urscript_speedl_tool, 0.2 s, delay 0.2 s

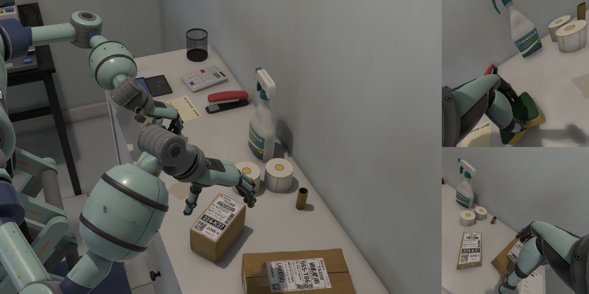R 6 722 627, 0 100 -1, 93 1 37, 96, tips 15 -12 123, 21 106 124, 4 106 125, -13 107 122. L -141 966 1091, 0 100 0, -86 0 -52, 42, tips 16 -14 124, 21 -71 126, 3 -70 126, -13 -66 122. Camera 1012, 1 68 74, 100 -2 0

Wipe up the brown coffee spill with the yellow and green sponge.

speedl(in_tool([0.000, 0.000, 0.000, 0.00, 0.00, 0.00]), a=5) # right
rq_move(0) # right
set_thumb([0.000, 0.000, 0.000]) # right
set_index([0.000, 0.000, 0.000]) # right
set_middle([0.000, 0.000, 0.000]) # right
set_ring([0.000, 0.000, 0.000]) # right
speedl(in_tool([0.002, 0.002, 0.002, 0.00, 0.00, 0.00]), a=5) # left
rq_move(181) # left
set_thumb([0.000, 0.000, 0.000]) # left
set_index([0.000, 0.000, 0.000]) # left
set_middle([0.000, 0.000, 0.000]) # left
set_ring([0.000, 0.000, 0.000]) # left
